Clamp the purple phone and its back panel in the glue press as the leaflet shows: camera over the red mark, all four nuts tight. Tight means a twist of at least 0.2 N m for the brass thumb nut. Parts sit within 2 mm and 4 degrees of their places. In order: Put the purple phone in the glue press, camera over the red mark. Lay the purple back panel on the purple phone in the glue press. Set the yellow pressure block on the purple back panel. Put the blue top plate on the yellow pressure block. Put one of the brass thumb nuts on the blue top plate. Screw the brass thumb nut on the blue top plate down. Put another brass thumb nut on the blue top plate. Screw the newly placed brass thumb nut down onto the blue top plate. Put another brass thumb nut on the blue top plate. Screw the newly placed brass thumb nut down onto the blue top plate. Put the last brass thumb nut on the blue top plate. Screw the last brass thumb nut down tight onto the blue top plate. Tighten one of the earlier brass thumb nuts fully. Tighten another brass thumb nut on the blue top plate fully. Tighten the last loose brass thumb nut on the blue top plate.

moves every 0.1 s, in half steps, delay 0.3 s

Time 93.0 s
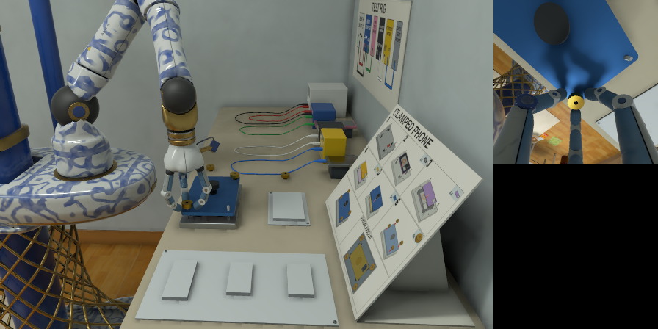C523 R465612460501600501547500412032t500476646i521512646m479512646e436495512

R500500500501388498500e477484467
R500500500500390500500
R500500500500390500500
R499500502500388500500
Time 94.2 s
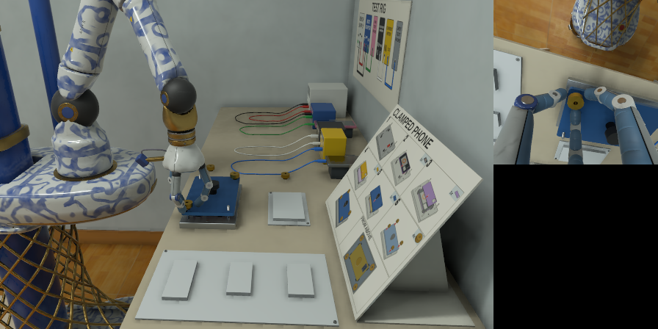C523 R465612460501600501507499600032t500476646i521512646m479512646e424488493

R500498500501438498500t500501500i498499500m502500500e487498480
R500498500501488498500t500503498i495497497m504498498
R500500500500546500500t500506496i491493494m507496495e496500495
R500500500499594502500i492494495m507496496
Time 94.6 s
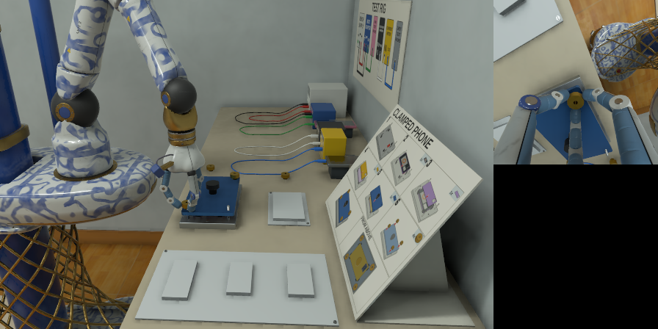C523 R465612460501600501435500576022t500481647i517510647m484509647e422487490

R500500500502614501500m505496497
R500500500502616501500t500506497i491495496m506495497
R500498500500616503500
R500498500500618503500m505494497
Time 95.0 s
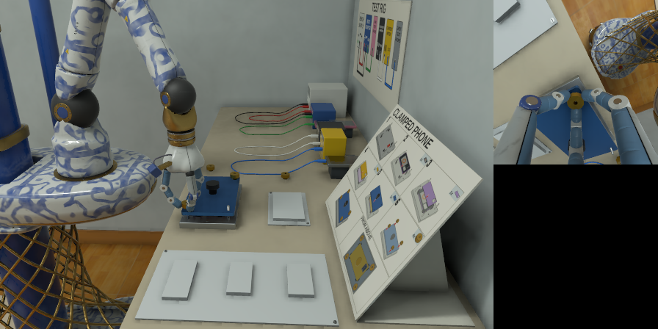C523 R465612460501600501474500597021t500481646i516509646m485510645e422488490

R500500500502618501500
R500500500500616500500e513504522
R497498500499618502500
R499498502502618501500
